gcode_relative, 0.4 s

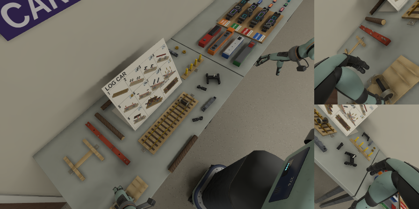R 337 -448 1057, 0 0 -100, 100 0 0, 81, tips 13 -10 103, 18 89 104, 3 90 105. L 491 408 918, 0 -1 -100, -100 1 0, 64, tips 13 -1 105, 20 -78 105, 5 -78 105. Base. Camera 361 311 1711, 35 -35 -87, -76 -65 -4

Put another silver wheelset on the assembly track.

T2 G91 G1 X0.6 Y0.6 Z-27.2 A0.0 B0.0 C0.0 S57.8
T2 M100 (thumb) -1.1 -0.9 0.0
T2 M100 (index) 0.0 3.0 0.0
T2 M100 (middle) -0.5 2.7 0.0
